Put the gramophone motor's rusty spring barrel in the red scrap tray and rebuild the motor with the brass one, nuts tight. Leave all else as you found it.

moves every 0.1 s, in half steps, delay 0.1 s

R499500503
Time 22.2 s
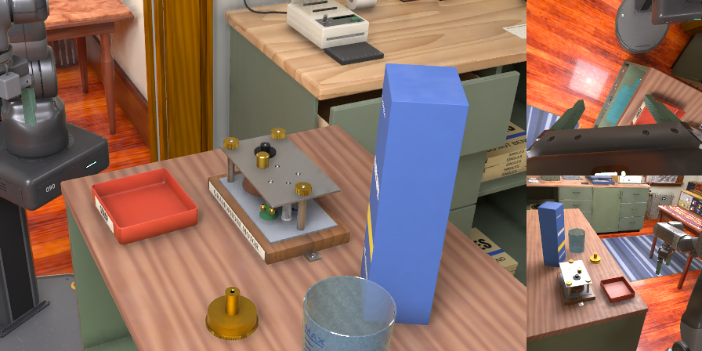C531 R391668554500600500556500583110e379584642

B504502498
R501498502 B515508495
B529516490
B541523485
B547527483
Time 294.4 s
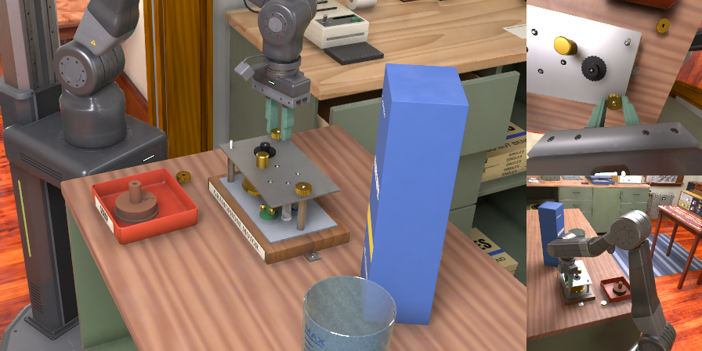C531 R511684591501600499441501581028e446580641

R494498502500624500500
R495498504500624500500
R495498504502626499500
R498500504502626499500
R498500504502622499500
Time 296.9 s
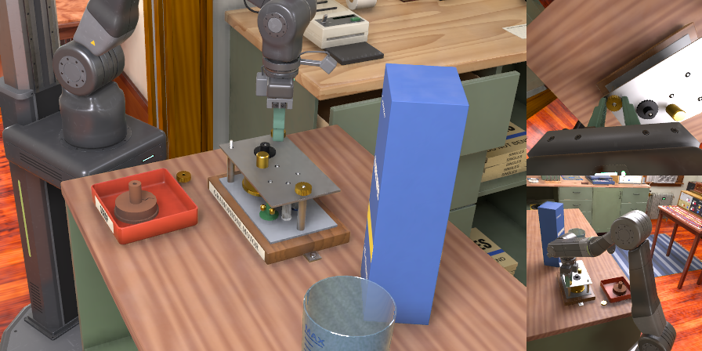C531 R510684591500600500494500400027e446580641

R496498505501518502500
hold
R498498504
R498498504502506499500
hold
hold
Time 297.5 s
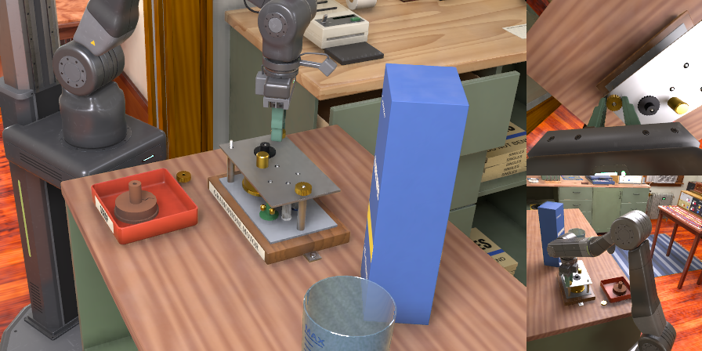C531 R510684591500600500485500401027e446580641

R498498504502504499510
hold
hold
hold
hold
R497500500500502500500
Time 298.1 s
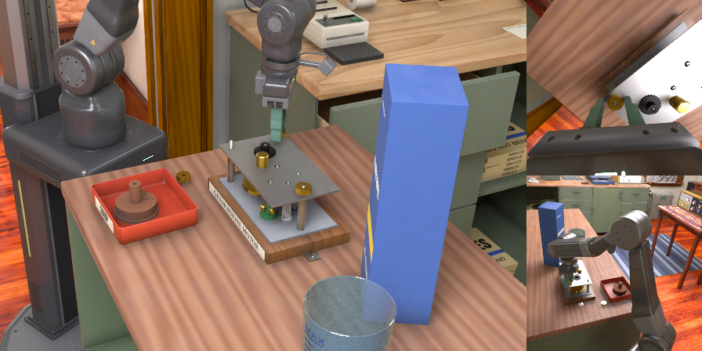C531 R510684592500600500483500401037e446580641

hold
hold
R498498501
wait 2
R498484501
R496470501500494500500
R486470501500472500500
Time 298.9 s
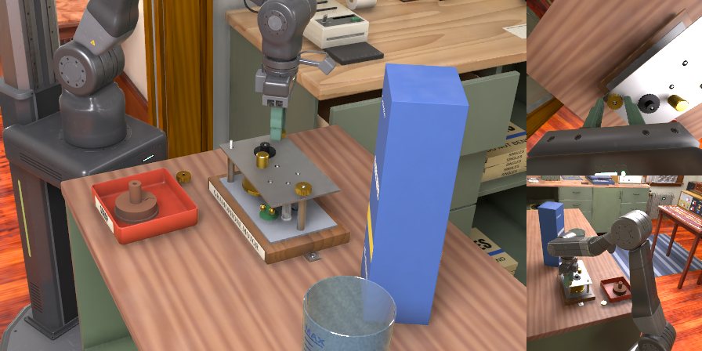C531 R510681591500600500484500401037e444580641

R471480501500446500500
R453490500500418500500
R436494500500398500500
R421498501500388500500
R411498500500386500500
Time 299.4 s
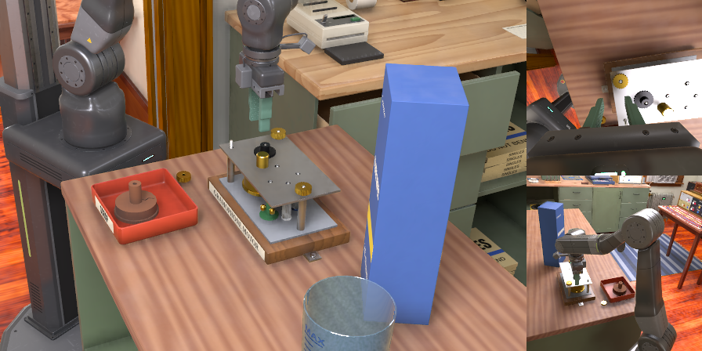C531 R499678591500600500548500412037e438577644

R408498500500386500500
R411502500500386500500
R420512502500386500500
R428526500500386500500
R438554500498386501500
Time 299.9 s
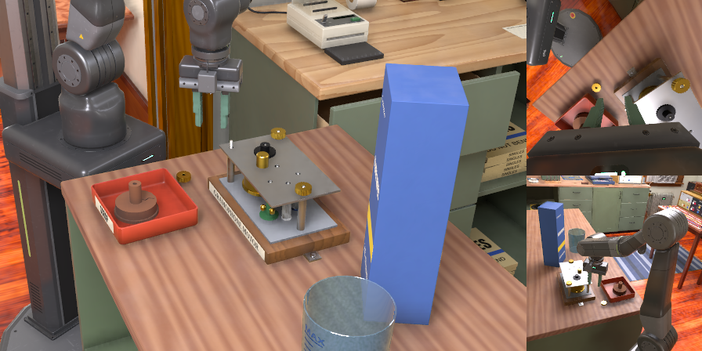C531 R476680591501600500600499497037e423573649

R448582501498386501500
R461594501500390503500
R473588500500400500500
R483566500500430500500
R488540501500460500500
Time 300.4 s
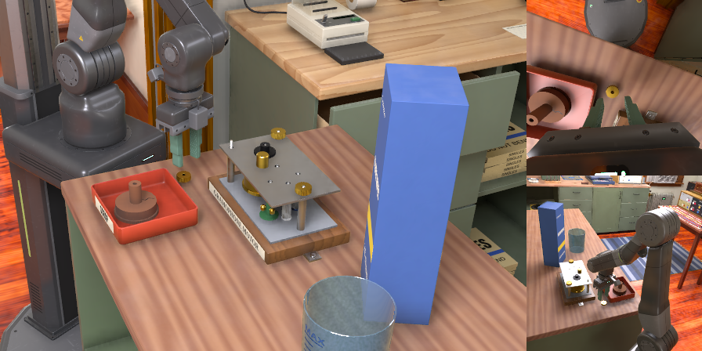C531 R465701591501600500559499581037e427574643

R494518502498482501500
hold
hold
hold
R500510500
R501522502
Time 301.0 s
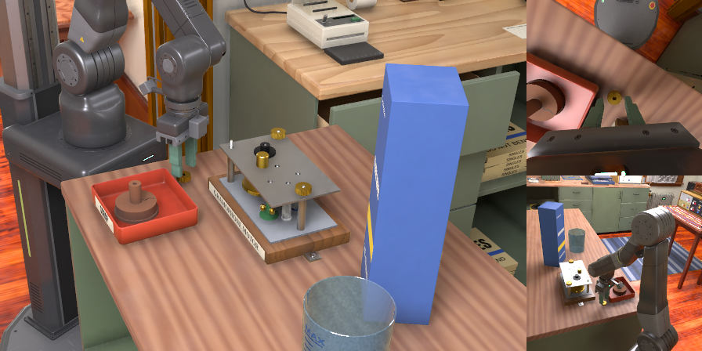C531 R464705591500600500549500587037e431576640

R501526502
R500520503
R498510501
hold
hold
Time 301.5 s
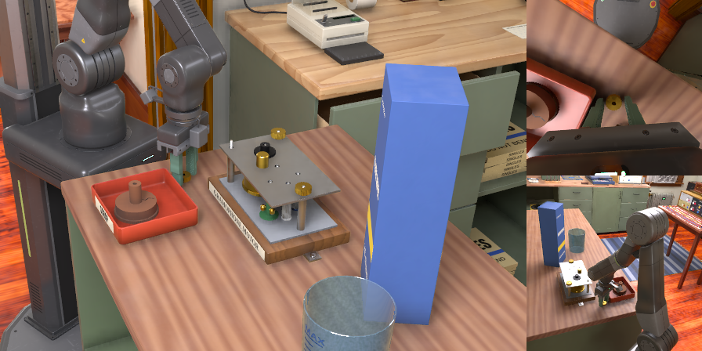C531 R465710591500600500549500587037e434577637

R498500501500500500463
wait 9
R500500500
hold
hold
R501500502
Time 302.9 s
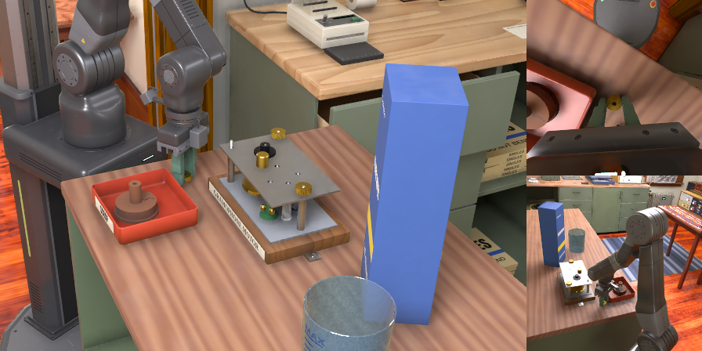C531 R465710591500600500549500587027e435577637

hold
R500498500500498500500
R500484500500482500500
R500464500500462500500
R504434499500430500500
R514410495500404500500
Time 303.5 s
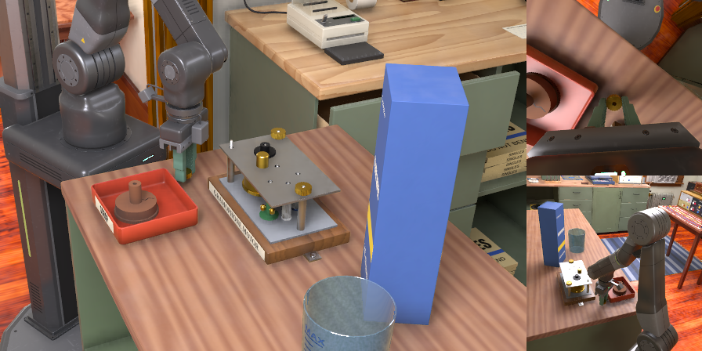C531 R465705591500600500531500595027e430575641

R534396485500392500500
R551398478500388500500
R563414471500388500500
R565436470500388500500
R559464472500386500500
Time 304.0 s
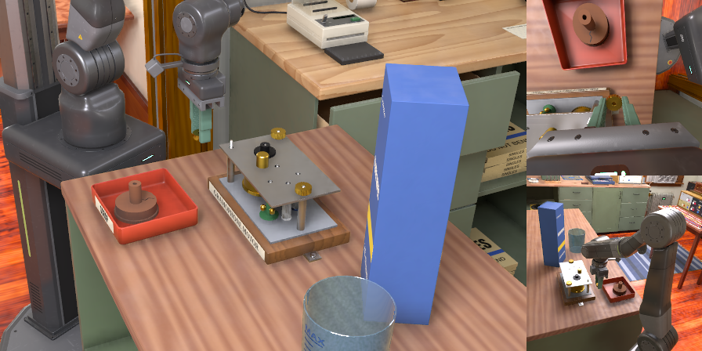C531 R475682587500600500445500583027e425573646

R548486477500386500500
R535498484502386499500
R525500490502388499500
R514500495499388498500
R504500499499394498500
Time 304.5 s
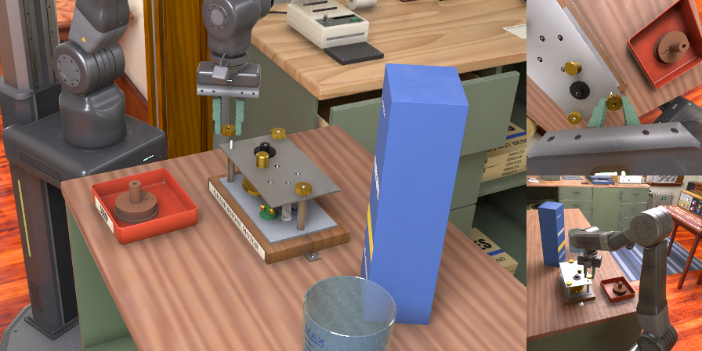C531 R487677581500600501400500495027e432576641

R498506501499418498500
R498510501500444500500
R498508501500472500500
hold
hold
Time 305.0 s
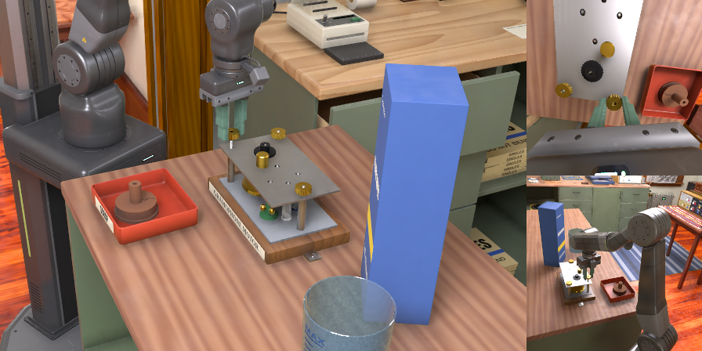C531 R488679581500600500424500435027e433576641

R498498501500500500500
hold
R498502501
R496506501
R496510501
R498512501
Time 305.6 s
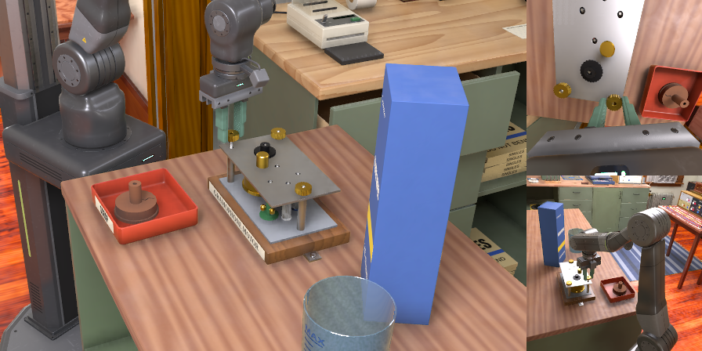C531 R488680580500600500424500435027e433576640

R498514501
R498512501
R498506501
hold
hold
R498500501500524500500
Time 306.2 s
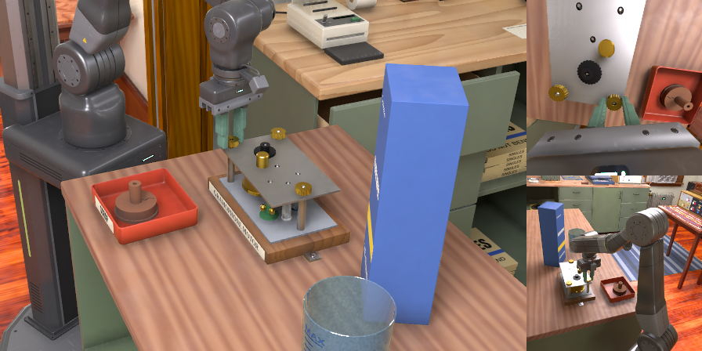C531 R488683580500600500424500435027e435577640

R498500501500552500500
R498500501500584500500
R500500503500608500500
R498500501500620500500
R498500501500622500500
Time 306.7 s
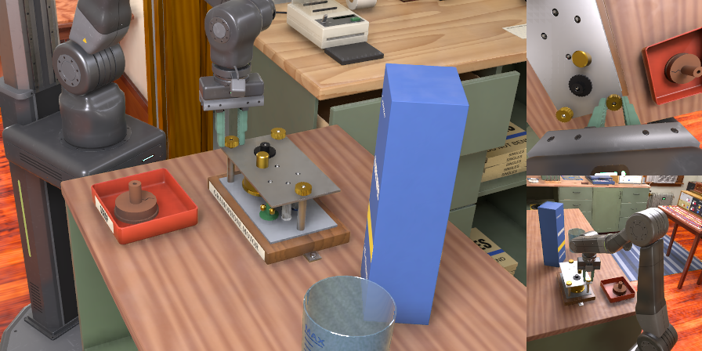C531 R488683581500600500401500486027e435577640

R498500501500622500500
R498500501500622500500
R498500501500622500500
R498500501500622500500
R498500501500622500500
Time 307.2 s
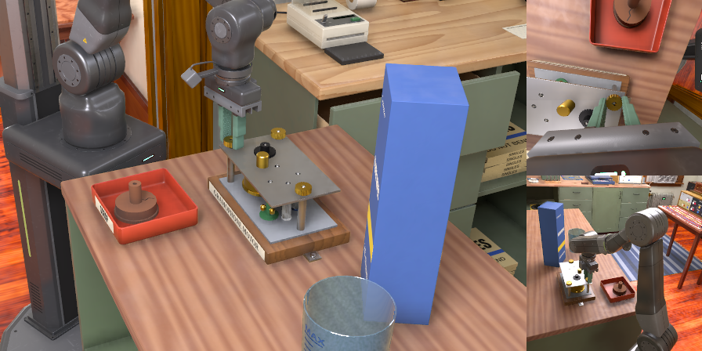C531 R488683580500600500444500583027e435577640

R497502500502622499500
R497502500502622499500
R496502501500622500500
R496502501500622500500
R497502502502622499500
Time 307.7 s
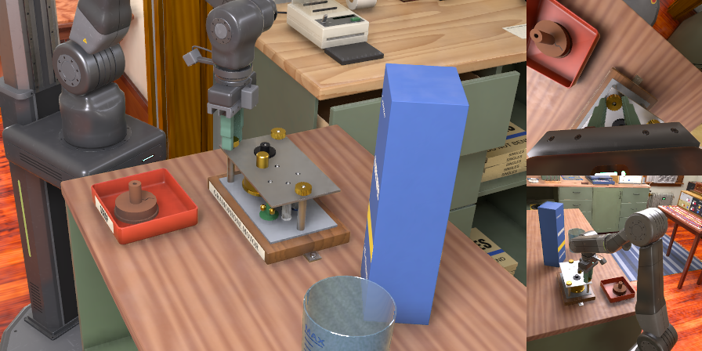C531 R488683580500600500550500586027e435577639

R497502502500624500500
R497502502500624500500
R497502502500622500500
R497502502500622500500
R497502502500622500500
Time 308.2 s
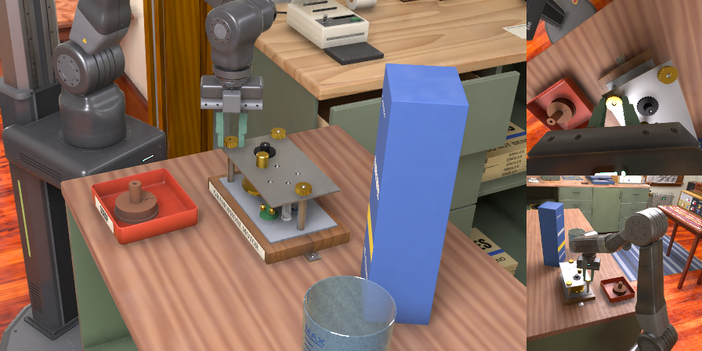C531 R488683580500600500600500492027e435577639

R497502502500622500500
R497502502500622500500
R498502504500622500500
R498502504500622500500
R498502504500618500510
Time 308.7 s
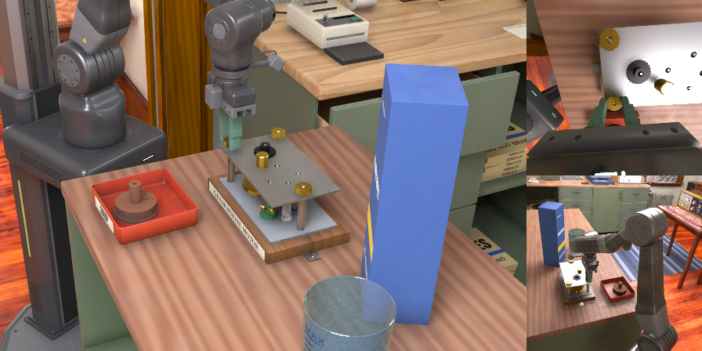C531 R488683580500600500536500407027e435577639

R498502504500596500500
R500502503500566500500
R498502501500514500500
R498498501500462500500
R498498501500418500500
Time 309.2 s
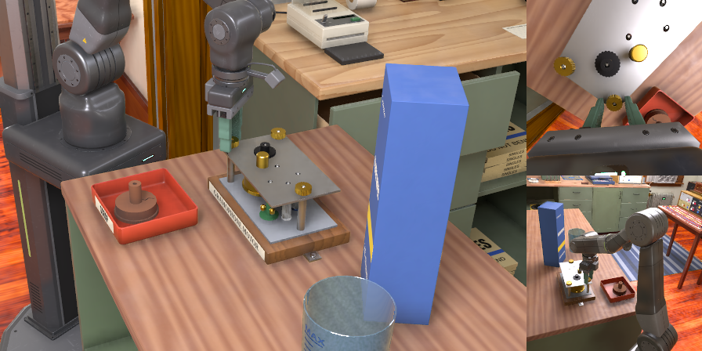C531 R488684580500600500468500405037e435577639

R498498501500392500500
R498498501500380500500
R498498501499378498500
R498498501499378498500
R498498501500378500500
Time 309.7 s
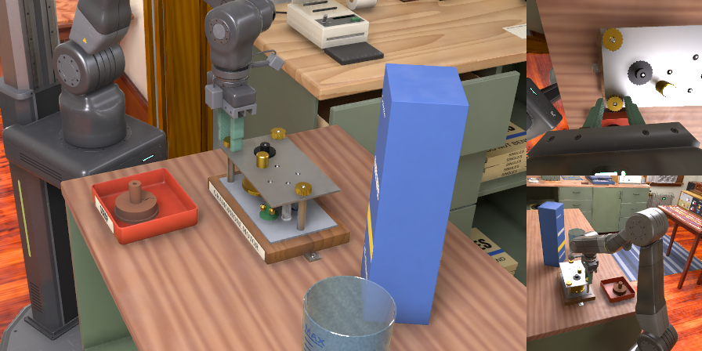C531 R488683580500600500558500419037e435577639

R501498502500378500500
R501500502500378500500
R498500501500376500500
R498498501500376500500
R498498501500378500500
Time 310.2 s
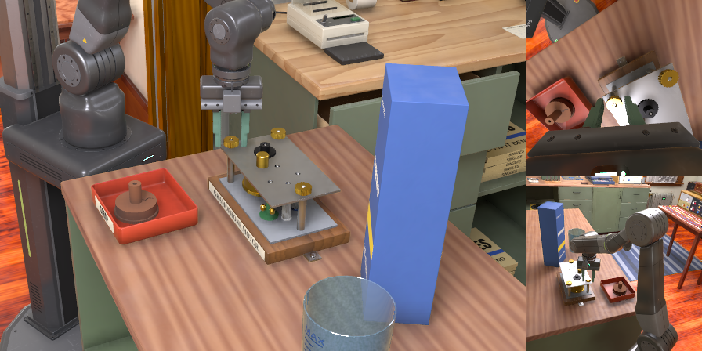C531 R488684580500600500598500518037e435577639

R498498501500378500500
R498498501500378500500
R498498501500378500500
R498498501500378500500
R498498501499378498500
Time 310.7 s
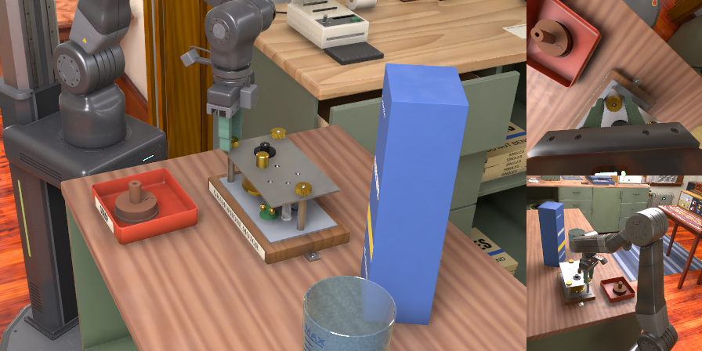C531 R488683580500600500527500596037e435577639

R498498501499378498500
R498498501500378500500
R498500501498378501500
R500500500500378500500
R498498501500378500500
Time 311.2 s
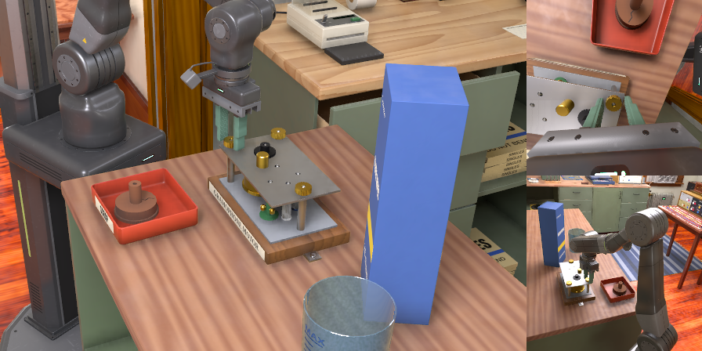C531 R488683580500600500425500566037e435577639

R498498501499382498463
R498498501499402498500
R498498501500428500500
R498498501500462500500
hold
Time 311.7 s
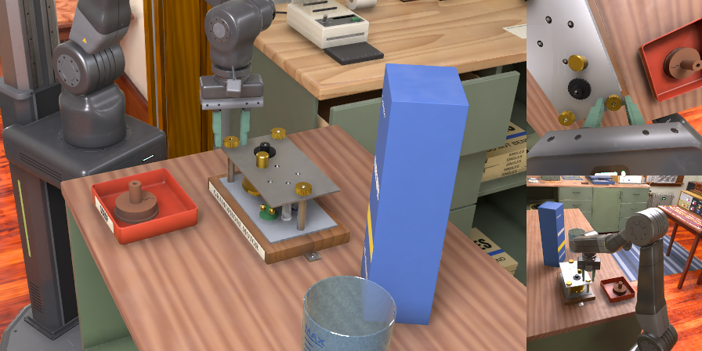C531 R488683580500600500402500478031e435577639

R498500501500498500500
hold
hold
hold
R498500501500526500500
R498500501500554500500
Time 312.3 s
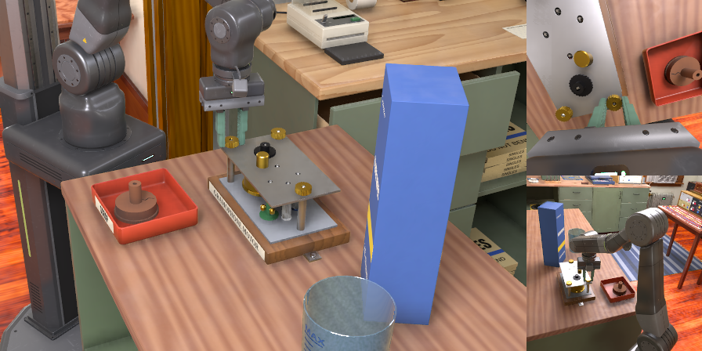C531 R488683580500600500404500472027e435577639

R498500501500586500500
R498500501500608500500
R497500502500620500500
R497500502500622500500
R497500502500622500500
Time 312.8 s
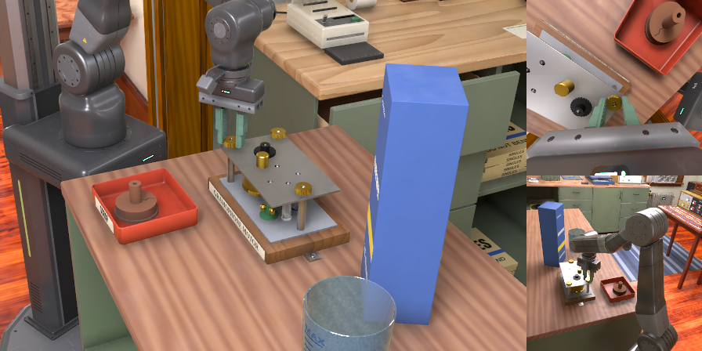C531 R488683580500600500413500550027e435577639

R497500502500622500500
R497500502500622500500
R497500502500622500500
R497500502500622500500
R497500502500622500500
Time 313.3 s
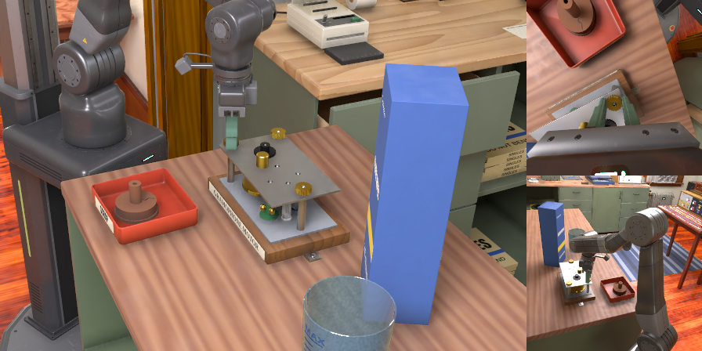C531 R488683580500600500507500600027e435577639

R497500502500622500500
R497500502500624500500
R497500502500624500500
R497500502500622500500
R497500502500622500500
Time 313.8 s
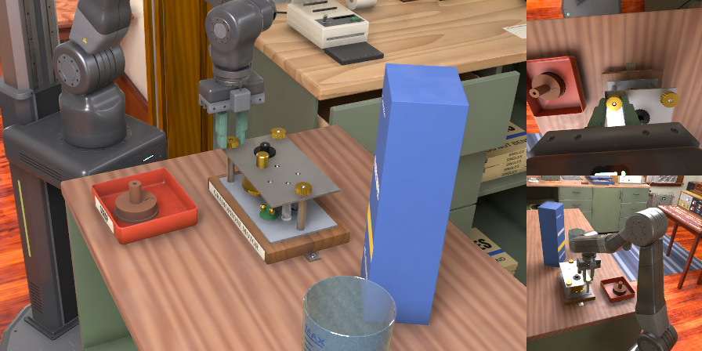C531 R488683580500600500593500536027e435577639

R497500502500622500500
R497500502500622500500
R497500502500622500500
R497500502500622500500
R497500502500622500500
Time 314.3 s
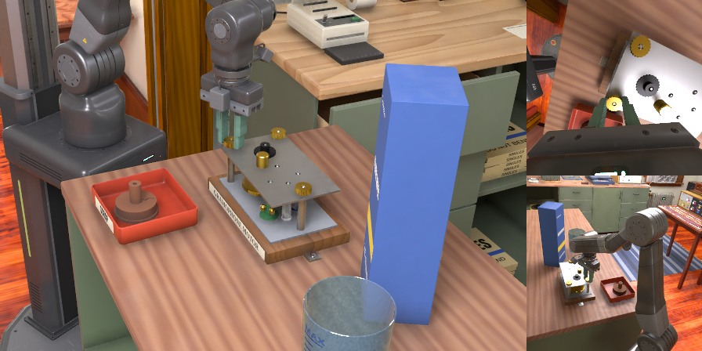C531 R488683580500600500573500432027e435577639

R497500502500624500500
R497500502500620500510
R498500501500598500500
R498500501500566500500
R498500501500514500500
